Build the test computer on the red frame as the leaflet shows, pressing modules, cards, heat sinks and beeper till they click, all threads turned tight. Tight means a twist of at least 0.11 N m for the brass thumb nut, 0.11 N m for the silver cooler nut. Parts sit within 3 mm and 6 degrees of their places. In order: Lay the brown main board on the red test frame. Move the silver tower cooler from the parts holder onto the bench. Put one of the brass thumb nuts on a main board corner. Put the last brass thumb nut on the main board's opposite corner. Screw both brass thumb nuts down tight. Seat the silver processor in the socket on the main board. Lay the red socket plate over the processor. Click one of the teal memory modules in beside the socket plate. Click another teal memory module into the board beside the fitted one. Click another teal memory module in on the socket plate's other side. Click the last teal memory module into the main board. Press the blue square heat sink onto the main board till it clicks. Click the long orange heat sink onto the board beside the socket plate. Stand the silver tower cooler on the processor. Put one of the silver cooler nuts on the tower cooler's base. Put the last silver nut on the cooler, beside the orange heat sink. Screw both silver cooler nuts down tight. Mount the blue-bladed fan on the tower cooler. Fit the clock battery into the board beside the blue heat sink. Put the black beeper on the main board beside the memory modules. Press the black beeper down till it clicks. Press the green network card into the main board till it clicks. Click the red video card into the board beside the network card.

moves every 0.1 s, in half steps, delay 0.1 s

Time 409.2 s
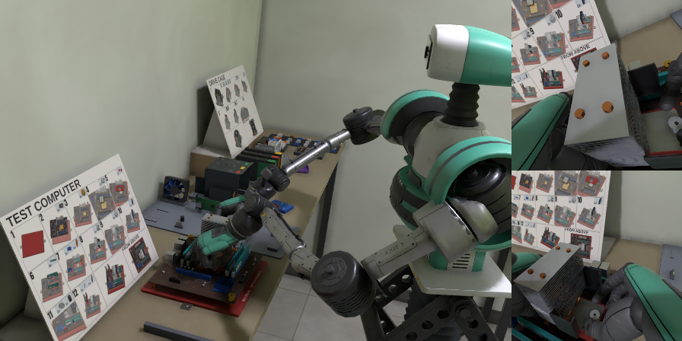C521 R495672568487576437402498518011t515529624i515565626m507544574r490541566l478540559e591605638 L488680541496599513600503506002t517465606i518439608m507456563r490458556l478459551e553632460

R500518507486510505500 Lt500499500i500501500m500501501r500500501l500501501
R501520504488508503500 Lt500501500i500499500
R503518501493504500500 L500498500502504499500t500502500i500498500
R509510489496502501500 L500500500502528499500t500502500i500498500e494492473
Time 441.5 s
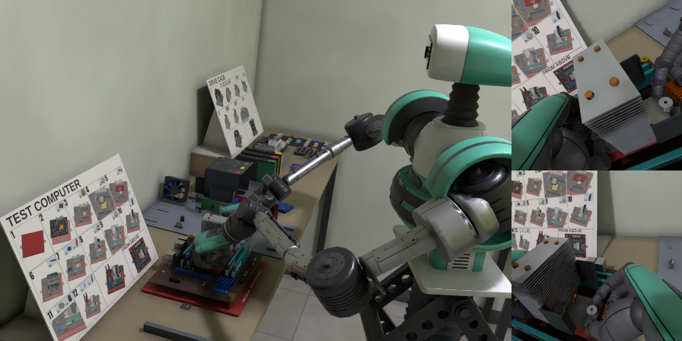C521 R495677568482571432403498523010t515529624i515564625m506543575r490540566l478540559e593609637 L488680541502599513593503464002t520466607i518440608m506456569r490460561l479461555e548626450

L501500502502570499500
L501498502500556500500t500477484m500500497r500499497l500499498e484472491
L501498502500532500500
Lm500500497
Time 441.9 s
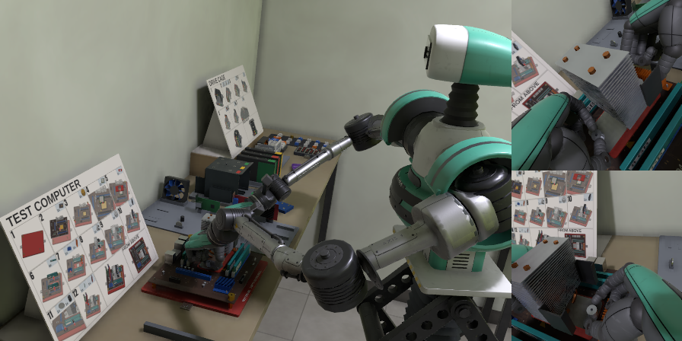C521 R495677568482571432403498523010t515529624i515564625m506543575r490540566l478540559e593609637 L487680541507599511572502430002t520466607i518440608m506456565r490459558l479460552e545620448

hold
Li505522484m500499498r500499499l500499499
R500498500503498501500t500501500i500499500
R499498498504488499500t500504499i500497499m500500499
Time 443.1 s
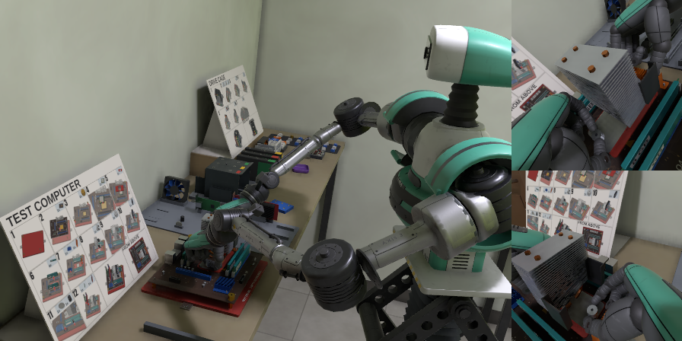C521 R495676568498577436400497500009t515530625i516564625m507543575r490540566l478540559e583598636 L487680541508599511571502430003t520465607i518440608m506455563r490458556l478458551e545621448

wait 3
R503498501
hold
R502498499
hold
Lt499478484i505523483r500499500
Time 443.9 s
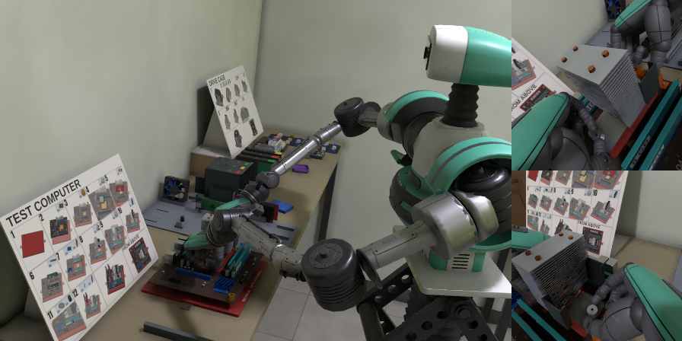C521 R495676568498577436400497500008t515530625i516564625m507543575r490540566l478540559e583598636 L487680541508599511571502430003t520465607i518440608m506455563r490458556l478458551e545621448

Rt500504500i500498500
Rt500506500i500496500
Ri500496500
Rt500500499i500496500
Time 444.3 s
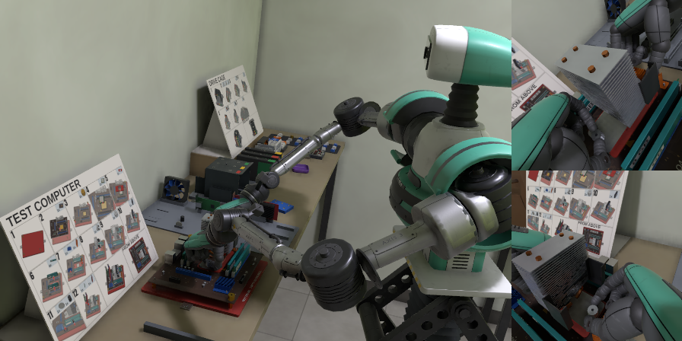C521 R495676568498577436400497500005t515533625i516561625m507543575r490540566l478540559e583598636 L487680541508599511571502430003t520465607i518440608m506455563r490457556l478458551e545621448

Rt501507498i501495499m500500499
Rt502518494i503485494m500500497r500500498l501500498
Rt503528489i504476489r500500497
Rt503529488i504475488m500500497l501500497
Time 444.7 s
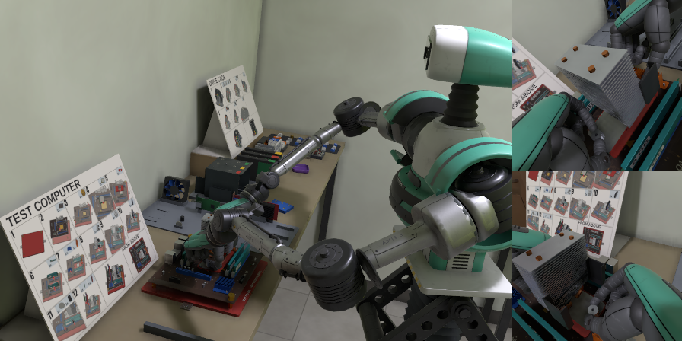C521 R495677568498577436400497500001t516535624i520559625m507543572r491540563l479540557e583598636 L487680541508599511571502430003t520465607i518440608m506455563r490457556l478458551e545621448

R502498499m500500497r500500497e506504501
R505498494499504498500i501475488m500500497l500500498e517526500
R503500501499512498500m500500497r499500497l500500498e531538503
R501502509502518499500m500500497r499500497l500501498
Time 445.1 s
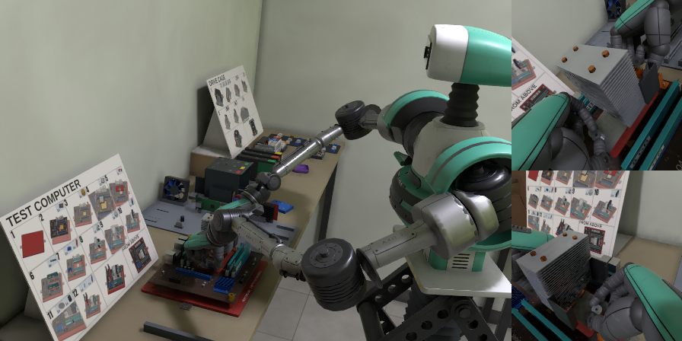C521 R495676565495576435400498505000t520546621i517551622m507543568r490540560l479540554e586603636 L487680541508599512571503430003t520465607i518440608m506455563r490457556l478458551e545621448

R504504519503520501500
R504504519503516501500m500500497r500501497l500501498
R502506518502512499500t495493503i499506503m500500507r500500507l500499506
R501508516502512499500t495496503i499503503
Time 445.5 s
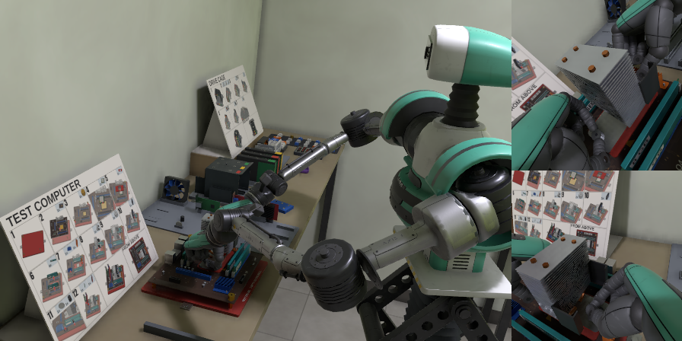C521 R495675567488576437401497515000t519542623i517553624m507543570r490540562l478540556e590606637 L487680541507599511571503430003t520465607i518440608m506455563r490457556l478458551e545621448

R504512509502510499500t496498502i499507502
R505514507502508496500t496502501
R503514505502508496500t497507497i501493497r500500499l501500500
R502514503502512499500t498517492i503482493m500500497r500500497l501500497
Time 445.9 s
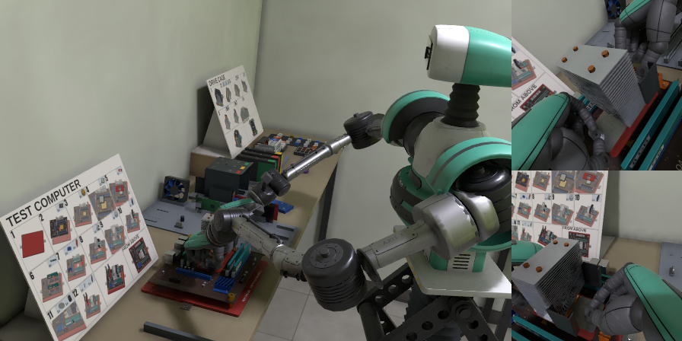C521 R495675568484577438402497522000t519543624i517554624m507543574r490540565l479539559e592608637 L487680541507599511571503430003t519465607i518440608m506455563r490457556l478458551e545621448

R504514502502518499500t499524487i504474488
R507514503501520497500i505476488m500500497r500500497
R507514503501518497500m500500497r500500497l501500498
R507514503503518498500m500500497l501501498 Lt498478484i505523482
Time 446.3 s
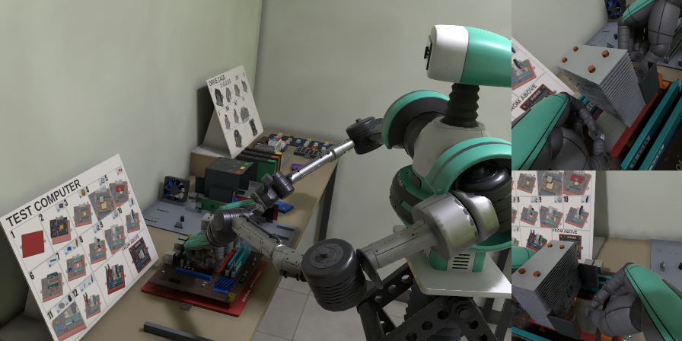C521 R495675567475576440406497534000t520543623i517552624m507544569r490540561l479540556e595613636 L487680541508599511571503430003t519465607i518440608m506455563r490457556l478458551e545621448

R507514503502516496500m500500497r500500497l500500498e513526491
R505514504501512497500m500500497l500500498e510520493
Rm500500497r500501497l500500498
Rm500500497l500501498 Lt502479485
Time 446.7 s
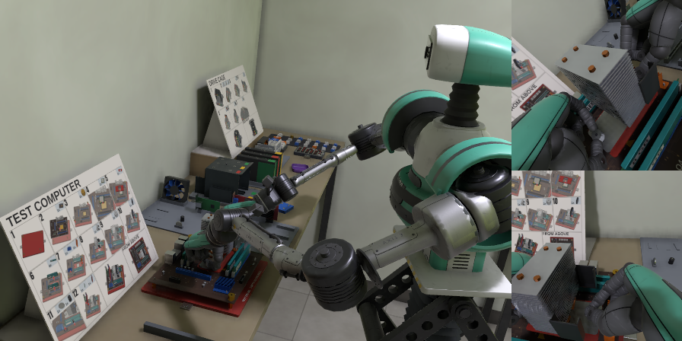C521 R495675567471576442409497541000t520543623i517551624m507544565r490541558l479540553e597616635 L487680541508599511571502430002t516465606i518440608m506455563r490457556l478458551e545621448

Rm500500497r500501498l500501498
hold
R505510504t499520491i504481491m500501500
R505506504t497505497i501494497m500501504r500500502l500499502
R506500505502492496500t496490501i499509501m500498506r500499507l501498506
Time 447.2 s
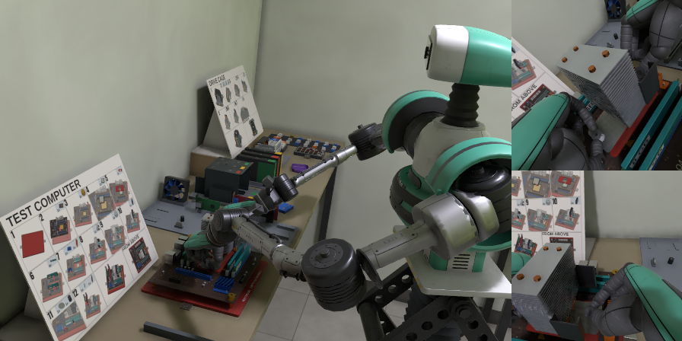C521 R495675567472576442409497541000t520543623i517552624m507544565r490541557l478541552e597616635 L487680541508599511571502430002t516465606i518440608m506455563r490457556l478458551e545621448

R505492507502478496500t495486501i498513501m499499508r500499506l500499505
R503490508502476496500i498512501m499500504
R501490504501480497500i499508501m500501504r500500502l500500502
R502494503500488500500i500502500r500500502
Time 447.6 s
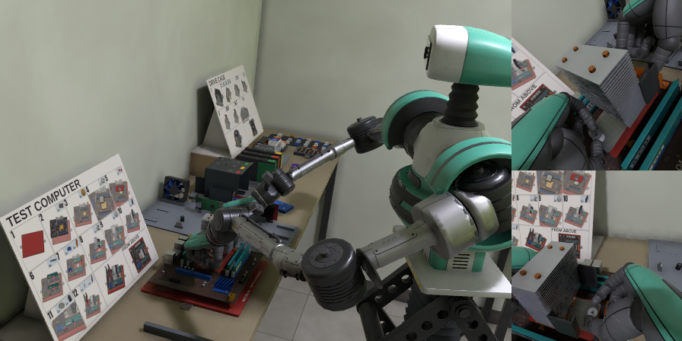C521 R496673568482578440404499527010t515530624i515565625m506544572r490540564l478539557e595610637 L487680541508599511571502430002t516465607i518440608m506455563r490457556l478458551e545621448

R501496502t500499500m500500502r500500502
Rr500500502l501500502
hold
Rl500500501
L504498502
R502498499e499500503 Le498504497
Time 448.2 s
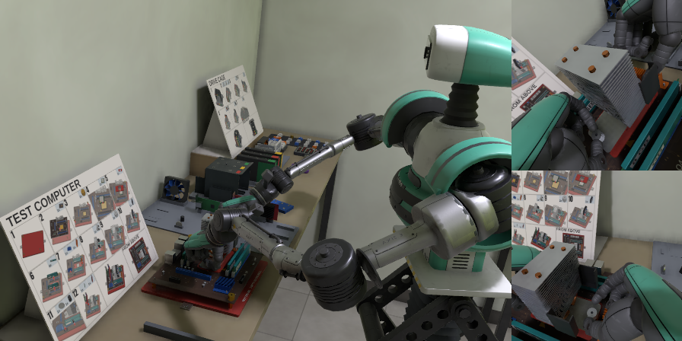C521 R496673569483578439403499525010t515529624i515565625m506544574r490540566l479539560e595609637 L487680541508599511571502430002t516465606i518440608m506455563r490457556l478458551e545621448

R502496499e499504506 L503496501t503479485e495510493
Re500510507 Le492518491
Re501512509 Le489522488
Re501514509 Le487526487
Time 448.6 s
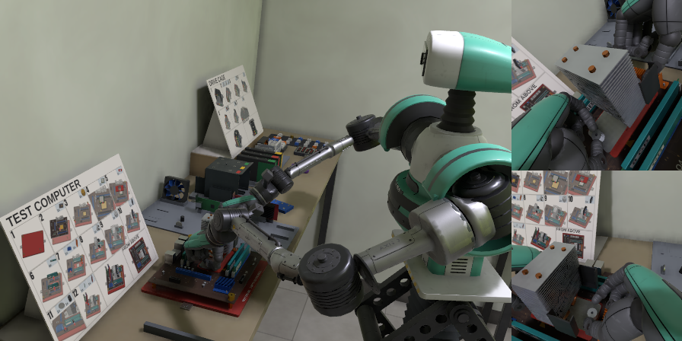C521 R496673568483578439403499525010t515529624i515565625m506544574r490540566l479539560e595611638 L487680541508599511571502430002t516465606i518440608m506455563r490457556l478458551e544624446

Re501516509 Le487528487
Re501518509 Le485528489
Re501516509 Le485530489
R503498501e501516509 Le486530490
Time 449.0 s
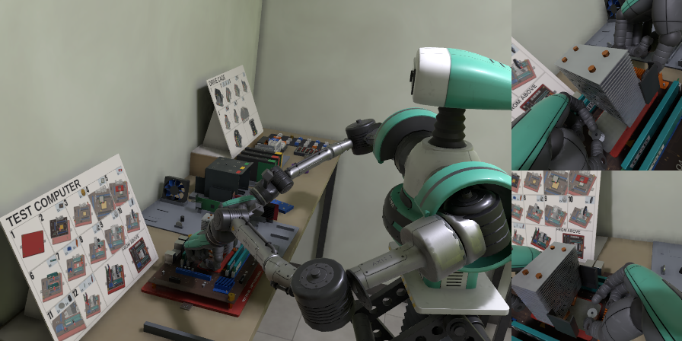C521 R496673569483578439403498525010t515529624i515565625m506544574r490540566l479539560e595615640 L487680541508599511571502430002t516465606i518440608m506455563r490457556l478458551e541630444

Re500516507 Le487526492
R503500501e501514504 L503498501e488524493
R502500499e498512504 Le489520495
R500500500e499510503 Lt504479486
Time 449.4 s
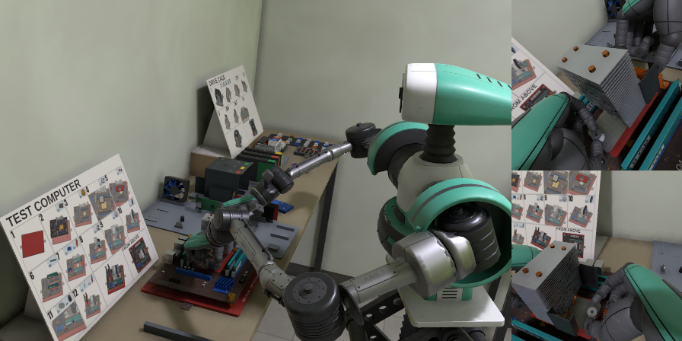C521 R496673568483578439403498525010t515529624i515565625m506544574r490540566l479539560e595618642 L487680541508599511571502430002t516465606i518440608m506455563r490457556l478458551e538636442

L504500499
hold
hold
hold
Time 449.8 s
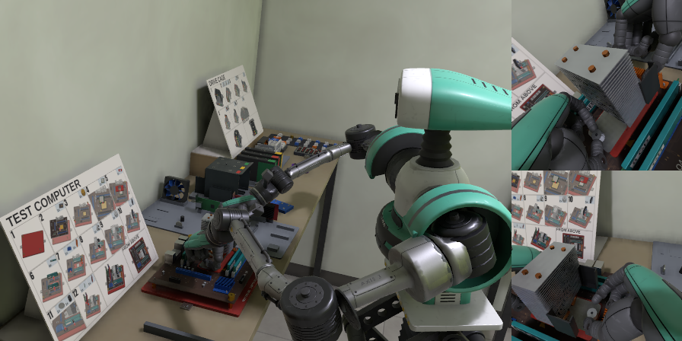C521 R496673569483578439403498525010t515529624i515565625m506544574r490540566l479539560e595618642 L487680541508599511571502430002t516465606i518440608m506455563r490457556l478458551e538637442

hold
L502498499
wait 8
R495496513502500499500t500494500i499505500 L503498501t503486492i503515490
R485494532504500499500t500489500i499511500 Lt500498499i500503499
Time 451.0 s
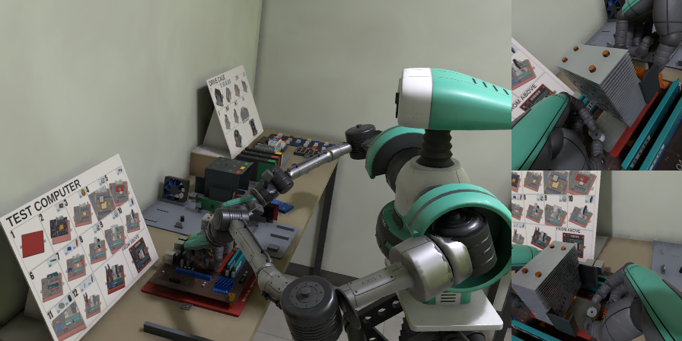C521 R496673570483578440403499525012t515528624i515566625m506544574r490540566l479539560e595618642 L487680541508599511571502430002t516465606i518440608m506455563r490457556l478458551e538637442

R476490553509502499500t500484500i500515500 L504498499t500501500i500499500
R469488567511502498500t500483500i500517500 L504496499t500502500i500498500
R461488578511504498500t500482500i500517500 L502482499t500503500i500498500
R458486584513504498500t500482500i500518500 L500466493500502500500t500503500i500499499
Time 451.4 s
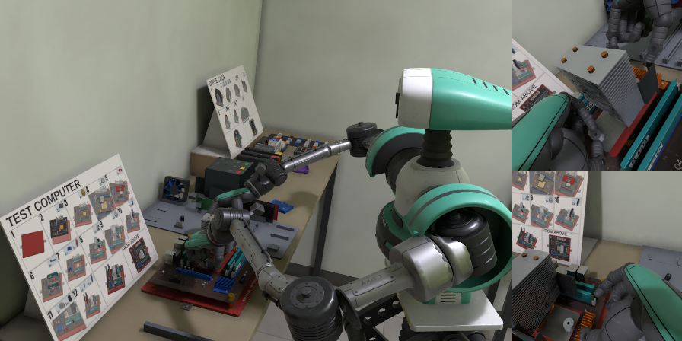C521 R489671584484582445404498527043t515508624i515586625m506544574r490540566l479539560e595616642 L488679541508599511571502430006t516467606i518437609m506455563r490457556l478458551e537636442

R457484585513504498500 L498456465499510503500i500498499m500500501
R457486585513504498500 L495456433498518504500t501502500i500499499m500501505r500500503l500500503
R457486585513504498500 L493460405496524505500m500502507r500502506l501502505
R457486585514504500500 L492466389495528503500m500502508r501504505l501502506
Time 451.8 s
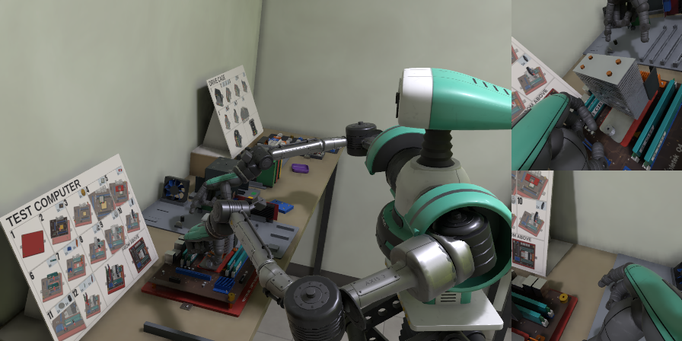C521 R479668603484587454404498529061t515495624i515599625m506544574r490540566l479539560e592617642 L487670529506599509563503422008t517469606i518436608m506456567r490458559l478459554e539632432

R457484585514504500500 L493468384495530503500t501500500m500500506r500502505
R456486588515504497500 L493470384496530505500m500499504r500501503e534474429
R456486588515504497500 L492470382496530505500r500499503l500500502
R457486585513504498500 L492470382495530503500r500500502
